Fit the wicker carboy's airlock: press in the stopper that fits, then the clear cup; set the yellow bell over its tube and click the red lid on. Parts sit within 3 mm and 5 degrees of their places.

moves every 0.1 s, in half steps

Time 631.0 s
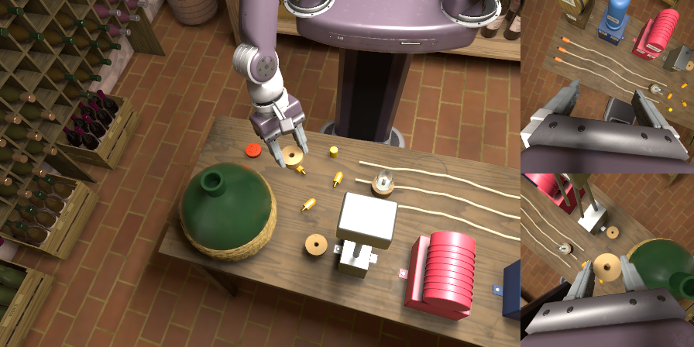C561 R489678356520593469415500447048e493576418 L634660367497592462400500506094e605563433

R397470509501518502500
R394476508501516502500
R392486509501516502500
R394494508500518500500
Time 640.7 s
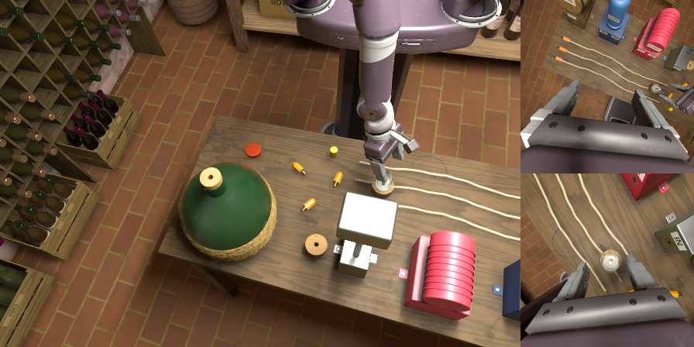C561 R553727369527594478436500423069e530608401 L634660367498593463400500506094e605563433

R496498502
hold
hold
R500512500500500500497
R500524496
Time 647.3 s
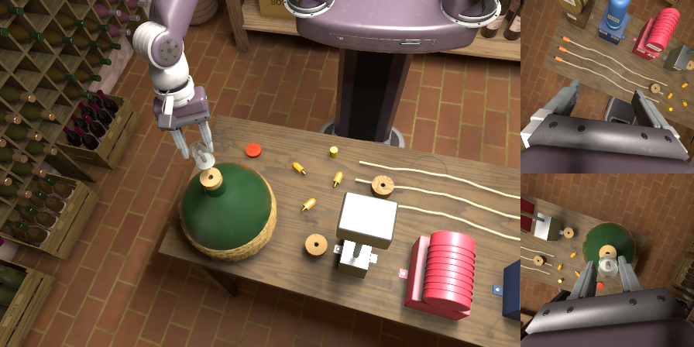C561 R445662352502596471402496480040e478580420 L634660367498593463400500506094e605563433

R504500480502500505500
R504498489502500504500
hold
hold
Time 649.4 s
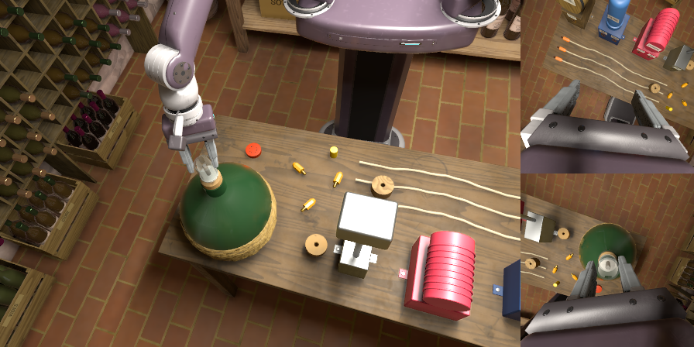C561 R445669348499596472402494480040e478583416 L634660367498593463400500506094e605563433

R502518504
R501512502
R501506502
hold
hold
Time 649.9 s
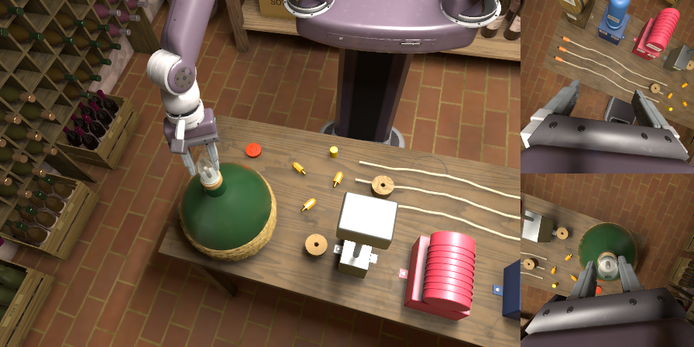C561 R445672348499596472402494480040e477584415 L634660367498593463400500506094e605563433

hold
R503502503502500499518
hold
hold
hold
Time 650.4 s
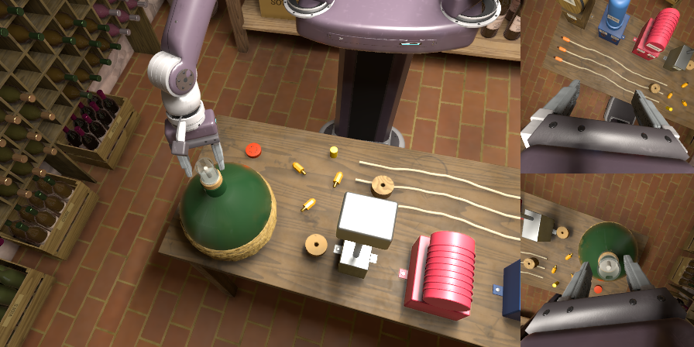C561 R445673348500596473402494480058e477585415 L634660367498593463400500506094e605563433

R499500503497500499500
R499508503496500495500
R501516502495500494500
R500522500492500493500
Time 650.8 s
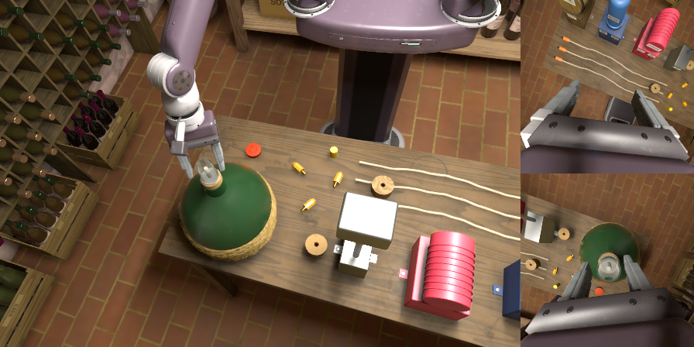C561 R445675348502596471402496480058e476585414 L634660367498593463400500506094e605563433

R498524501492500493500
R499518503493500494500
R501510502496500495500
R501502502
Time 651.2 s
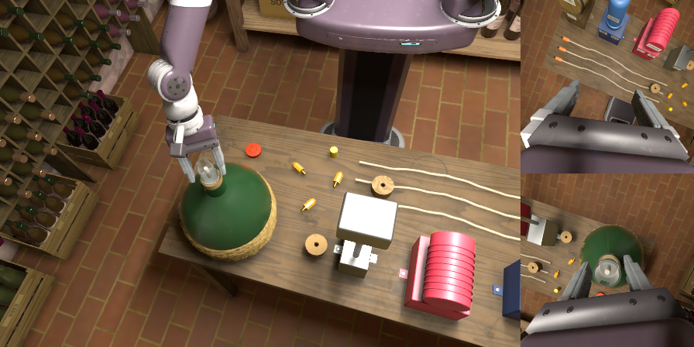C561 R445679348507594467402500480058e473587414 L634660367498593463400500506094e605563433

hold
hold
R501498502498500501472
hold
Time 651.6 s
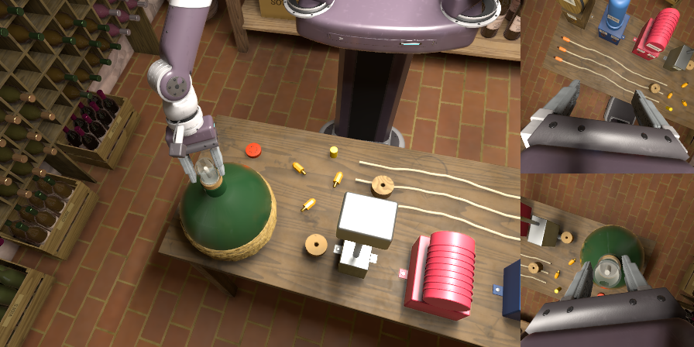C561 R445679348507594466402500480042e473587414 L634660367498593463400500506094e605563433

hold
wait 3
R502504504
R502512504502500499500
R502520504
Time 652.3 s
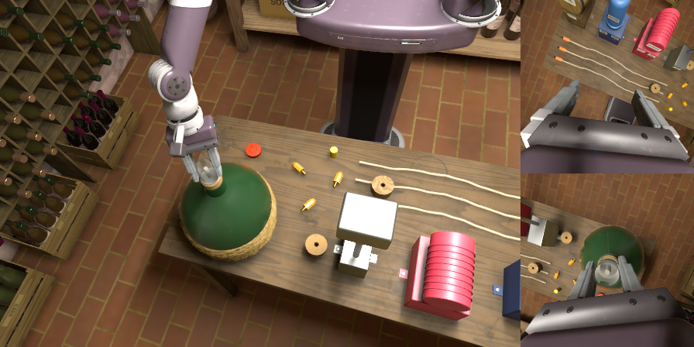C561 R445679348507594466402500480041e473587414 L634660367498593463400500506094e605563433

R502526504
R502534504
R502538504504500500500
R502540504
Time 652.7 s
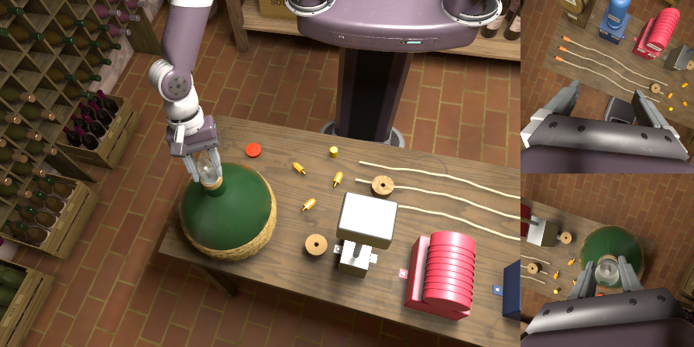C561 R445679348506594466402499480041e473588414 L635660367497593462400500506094e605562433

hold
hold
R502528504504500498500
R502516504
R502506504502500499500
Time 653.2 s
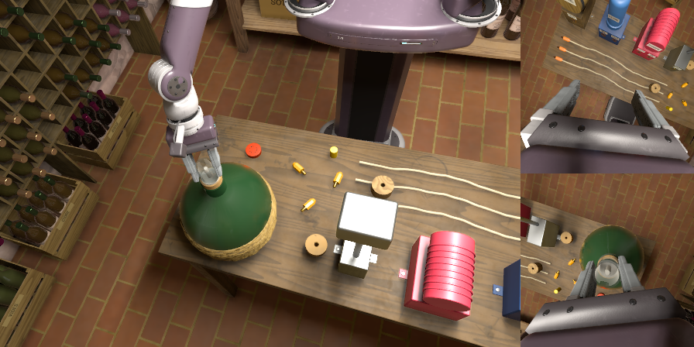C561 R445679348506594466402500481041e473588414 L634660367498593463400500506094e605563433

R502496504
R502494504
hold
hold
hold
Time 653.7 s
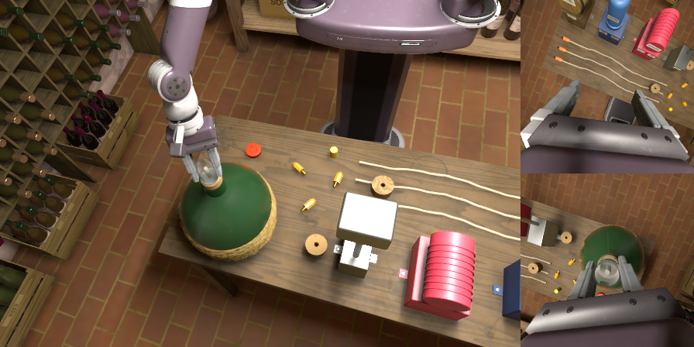C561 R445679348507594466402500481041e473587414 L634659367498593463400500506094e605563433

R502492504500500500517
hold
hold
hold
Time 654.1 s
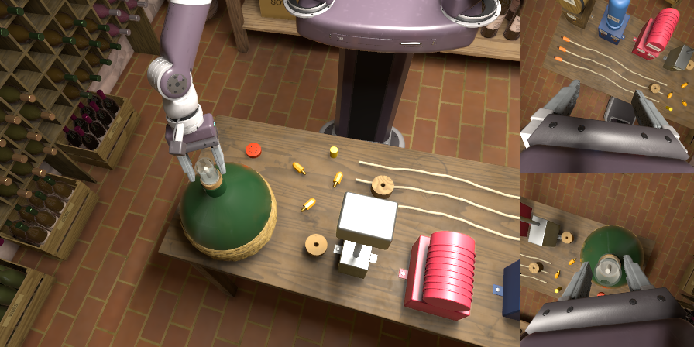C561 R445678348507594466402500481058e473587415 L634659367498593463400500506094e605563433

hold
hold
hold
hold
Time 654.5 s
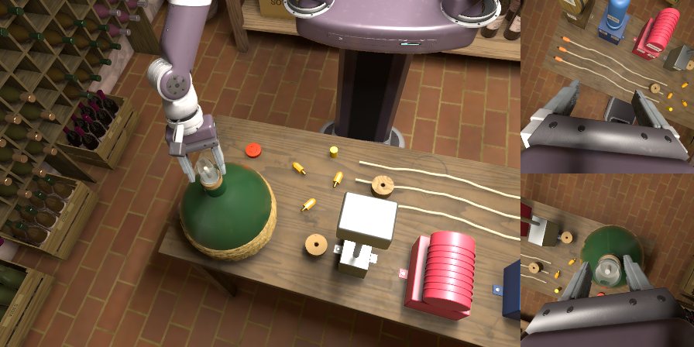C561 R445678348507594466402500481058e473587414 L634660367498593463400500506094e605563433

R501482502
R501466502
R501450502
R505440506
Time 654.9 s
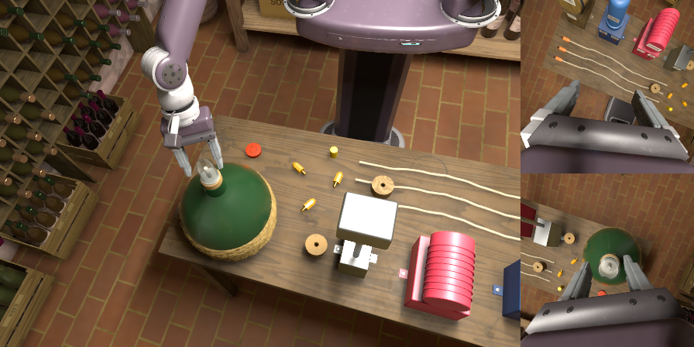C561 R445670348507594466402500481058e475584417 L634660367498593463400500506094e605563433

R530448524500496500500
R557462542500494500500
R576478556500492500500
R584492563502488499500
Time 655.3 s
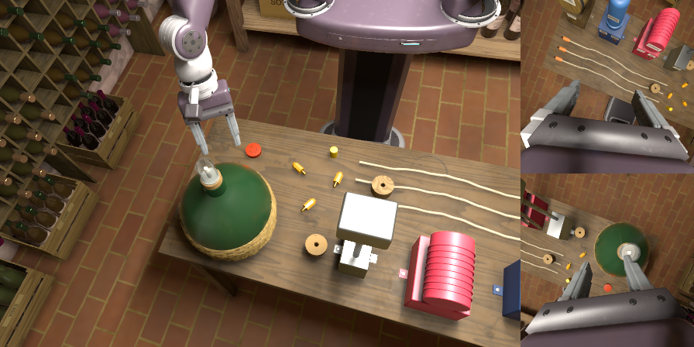C561 R458663358508594466403499476058e483574425 L634660367498593463400500506094e605563433

R584512563502486499500
R582530560502484499500
R578544557502484499500
R575554554502484499497
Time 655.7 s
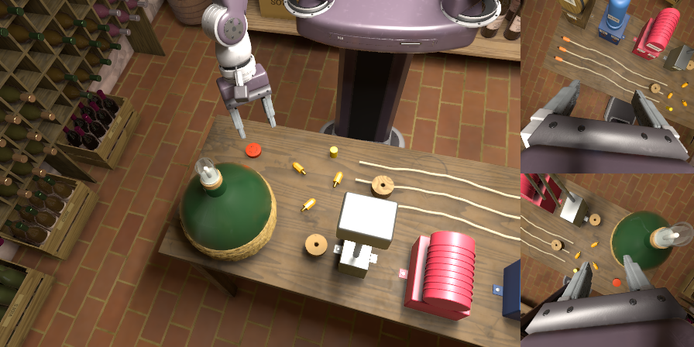C561 R476671370511594468406499465056e490569431 L634660367498593463400500506094e605563433

R573562550502484499500
R570566547502484499500
R566568545502484499500
R564570544500486500500
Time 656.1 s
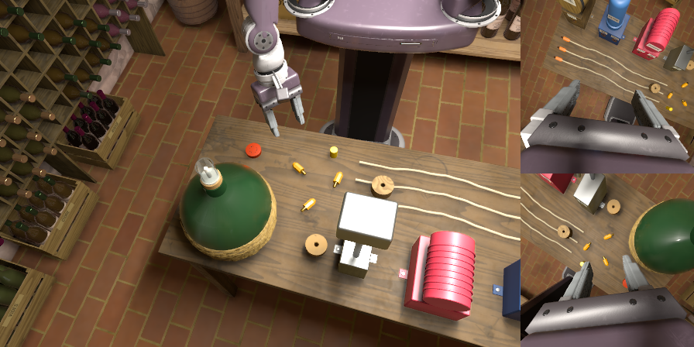C561 R491686380515594470411500454055e493571428 L634660367498593463400500506094e605563433

R561572543500488500500e510532465
R558574542500490500497
R558576540500490500500
R556578541500490500500
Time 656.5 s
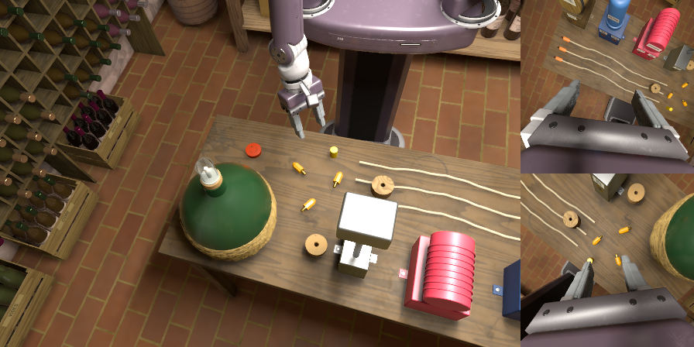C561 R505704388517595473415500447052e497581422 L634660367498593463400500506094e605563433

R555580539500492500500e533576516 Le500498500
R551580536499494498500
R548582533499494498500
R544584529498494501500
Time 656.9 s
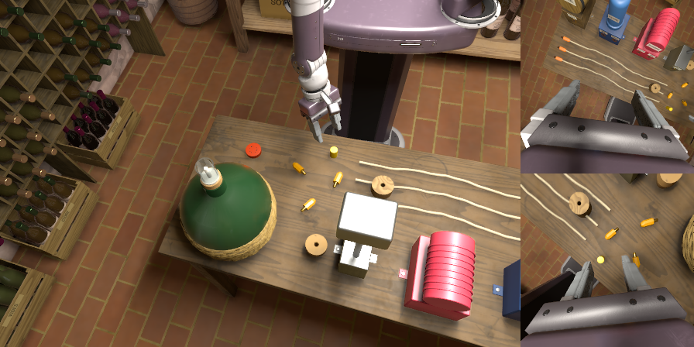C561 R516723396518595474418500442052e505599424 L634660367498593463400500506094e605563433

R535582524498494501500e525578493 Le500498500
R525572517e517568475 Le500496500
R515554509499498498500e513552475 Le502496499
R508536503e508536474
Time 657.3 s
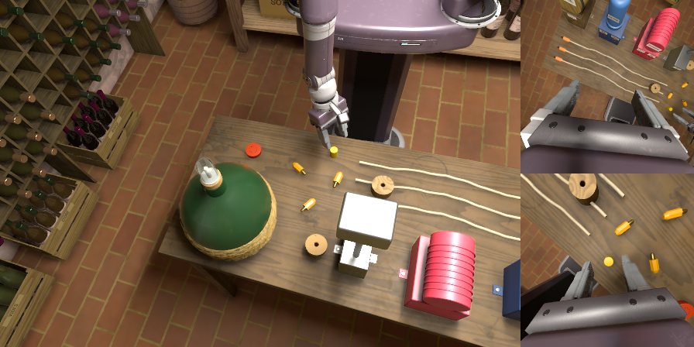C561 R521737399519595475420500440052e509614421 L634660367498593463400500506094e605562433

R505520502e506520480
R503508501e503510488
R500502500
hold
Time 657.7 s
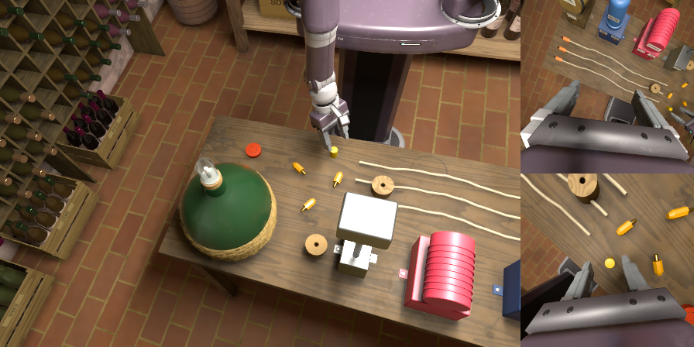C561 R522740399519595474420500440052e510617418 L634660367498593463400500506094e605562433

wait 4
R498500501
hold
hold
hold
R499510498500500500497
R500522496
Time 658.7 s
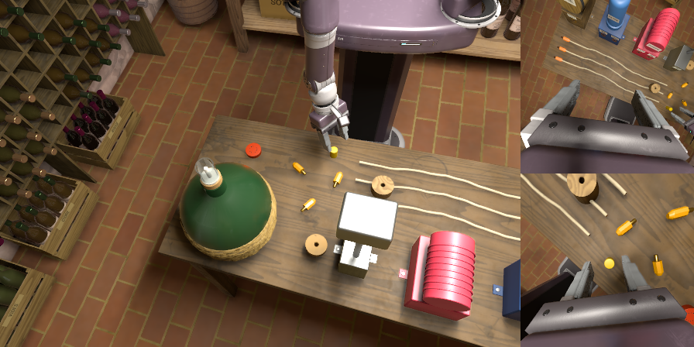C561 R522741399519595474420500440050e510618417 L634660367498593463400500506094e605562433

R499532494498500501497e503532477
R500536496e502536471 Le498500501
R499530498500500500497
R500520500
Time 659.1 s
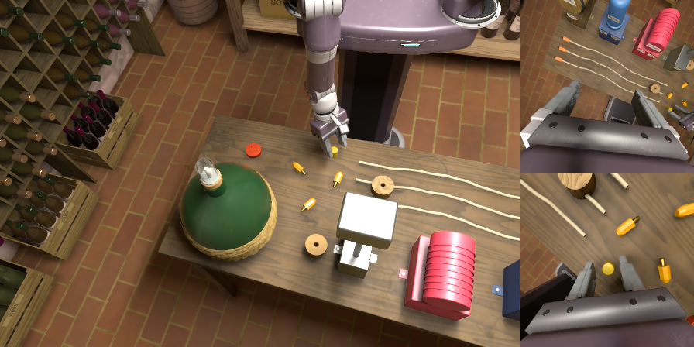C561 R522748397519595474420500440044e510625412 L634660367498593463400500506094e605563433

R499510503500500500497
hold
hold
R500500500500500500497
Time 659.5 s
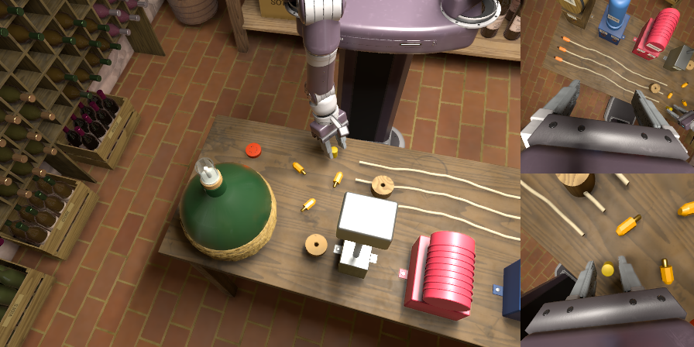C561 R522750397519595474420500440041e510627412 L634660367498593463400500506094e605563433

hold
R499498503500500500497
R499498503
R498498501498500501497
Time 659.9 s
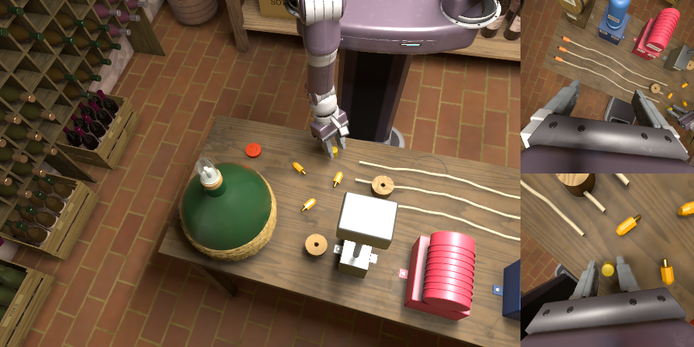C561 R522750397519595474420500440035e510627412 L634660367498593463400500506094e605563433

hold
R501500502500500500497
R501500502
R498498501499500498497
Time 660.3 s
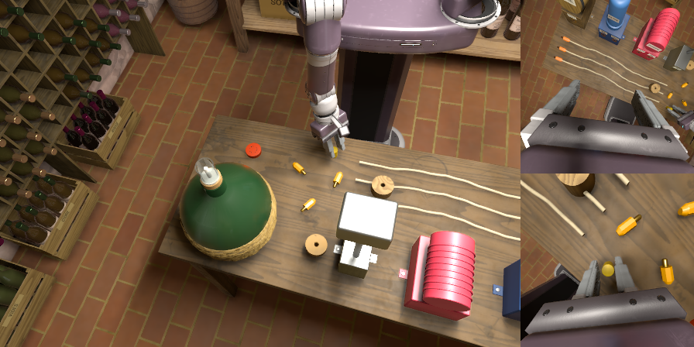C561 R522750397519595474420500440029e511627412 L634660367498593463400500506094e605563433

R498498501
R498500501500500500497
hold
R501498502500500500497
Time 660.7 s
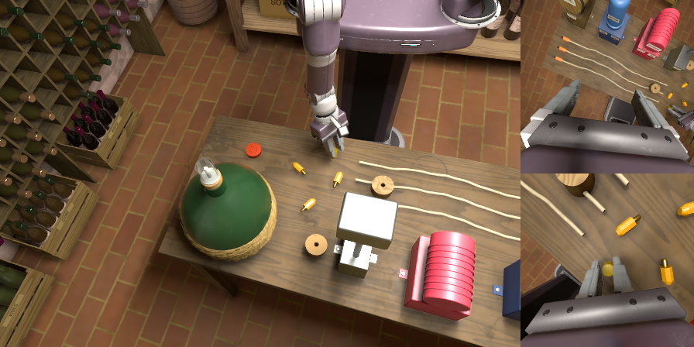C561 R522750397519595474420500440023e510627412 L634660367498593463400500506094e605563433

hold
hold
hold
R498482501
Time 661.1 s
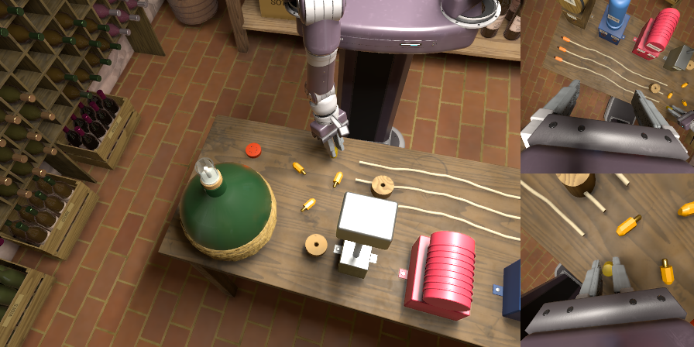C561 R522749398519595474420500440022e510627412 L634660367498593463400500506094e605563433

R496464500500502500500
R489442496500508500500
R483422492500514500500
R473412488500516500500
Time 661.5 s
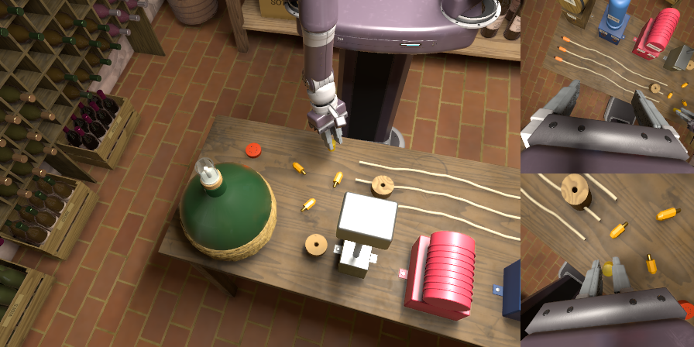C561 R519735396517594472416500446022e509614416 L634660367498593463400500506094e605563433

R460408485500514500500
R450410481502514499500
R444414477502514499500
R439418473500514500500
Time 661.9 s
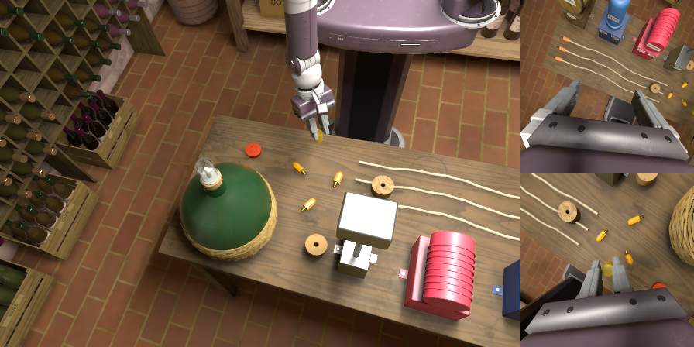C561 R508715392515594470410500455022e502595421 L634660367498593463400500506094e605563433

R437420472500514500500
R432422471502514499500
R430422470500514500500
R430424470500516500500
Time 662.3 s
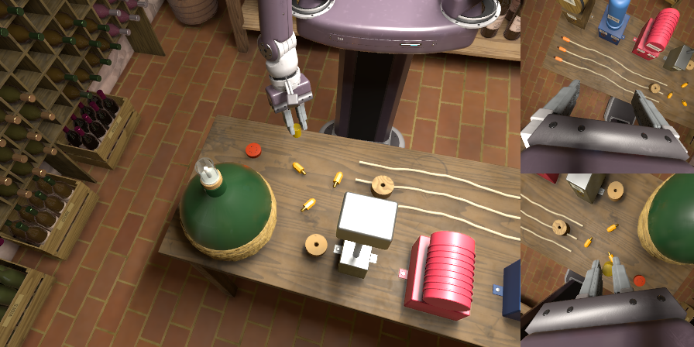C561 R493697386512594469406500465022e494580423 L634660367498593463400500506094e605563433

R430428472500518500500
R430432472501522502500
R432436471501524502500
R431436468500524500500
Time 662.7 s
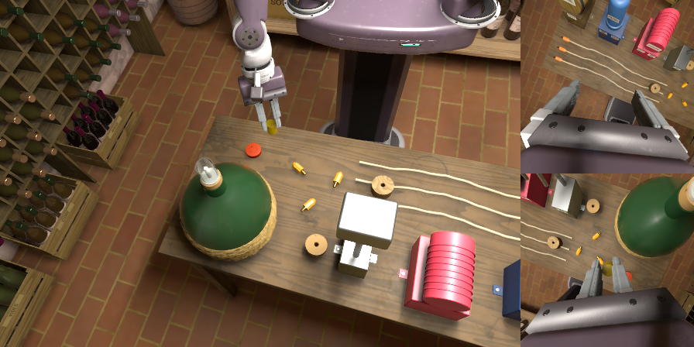C561 R478683380507594467402500481022e490570429 L634660367498593463400500506094e605563433

R425436461500524500500
R422440454501522502500
R425446451503518501500
R425446446500516500500
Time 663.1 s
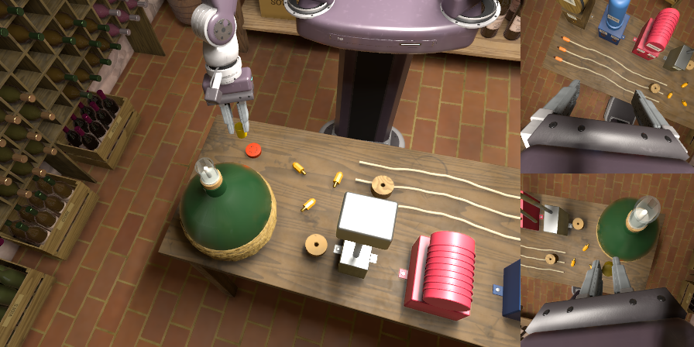C561 R461669369502595468400501496022e488570432 L634660367498593463400500506094e605563433

R427448445500514500500
R435454448499512503500
R445462457498510501500
R460470470498506501500
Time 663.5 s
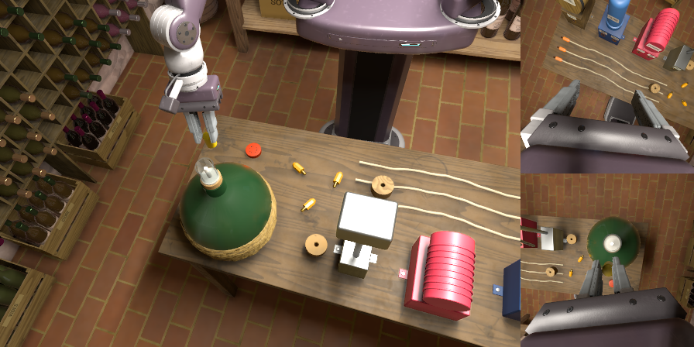C561 R448660359499595468400501505022e483574427 L634660367498593463400500506094e605563433

R475480483498504501500
R487488491
R496492495
hold
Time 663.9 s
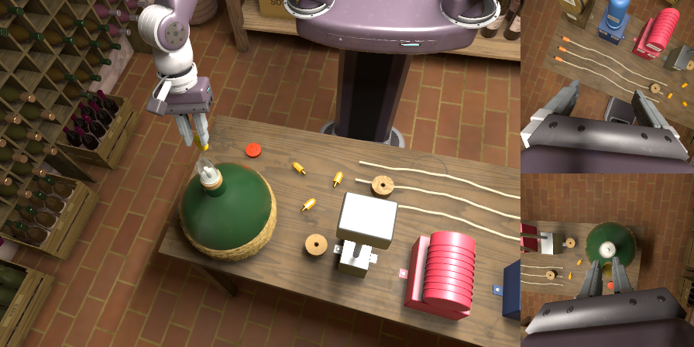C561 R445658356498595468400500506022e481575426 L634660367498593463400500506094e605563433

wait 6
R502498504
hold
hold
R500500489
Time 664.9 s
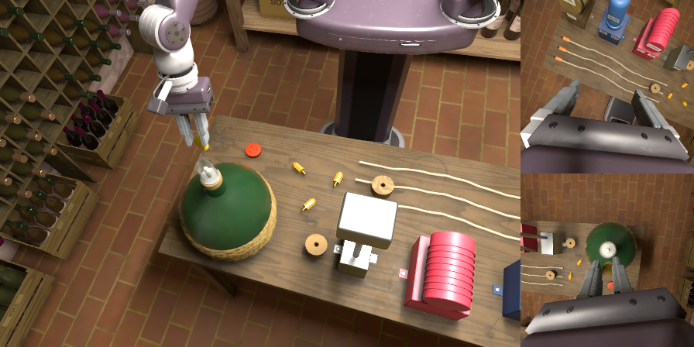C561 R445658356498594467400500506022e481575426 L634660367498593463400500506094e605563433

R498502472
R500508465500502500500
R500516467
R502520479
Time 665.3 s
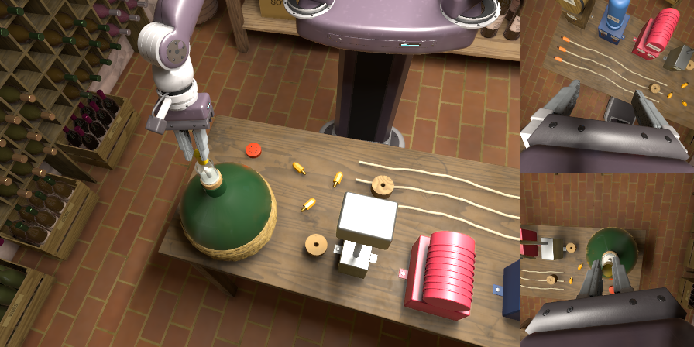C561 R445661348498595468400500507022e480579421 L634660367498593463400500506094e605563433

R500520496
R501518502
R499520503
R501522502
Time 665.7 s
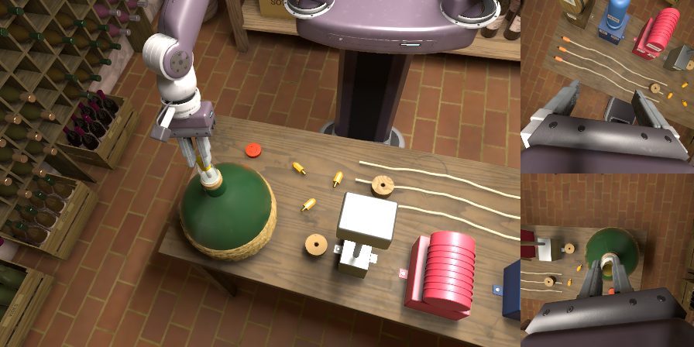C561 R445666348498595468400500507022e479581419 L634660367498593463400500506094e605562433

R501524502
R502524504
R500520504
R500512504
